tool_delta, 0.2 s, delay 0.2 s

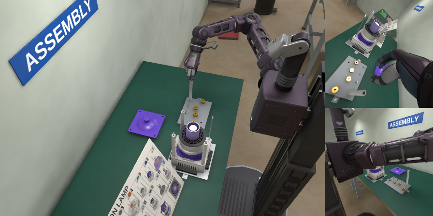R 121 878 998, 0 100 -1, -45 -1 -89, 30, tips 12 18 105, 20 60 106, 5 61 105, -8 34 55, -18 33 50. Base. Camera 1124, -3 74 67, 100 3 0

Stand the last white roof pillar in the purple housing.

R475457545501500500501t500500500m500501500l500500500 B500500500
